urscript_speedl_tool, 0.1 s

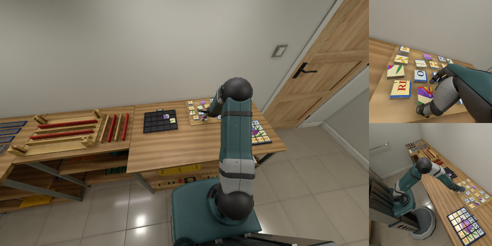R 162 754 674, -25 96 11, 40 0 92, 41, tips 15 8 124, 15 86 126, 6 43 74. Base. Head -8 51. Camera 796, 0 78 63, 100 0 0

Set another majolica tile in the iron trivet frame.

speedl(in_tool([-0.011, 0.001, 0.028, 0.00, 0.00, 0.00]), a=5)
rq_move(144)
set_thumb([0.000, 0.000, 0.000])
set_index([0.000, 0.000, 0.000])
set_middle([0.000, 0.000, 0.000])
set_base([0.000, 0.000, 0.00])
set_head([0.00, 0.00])
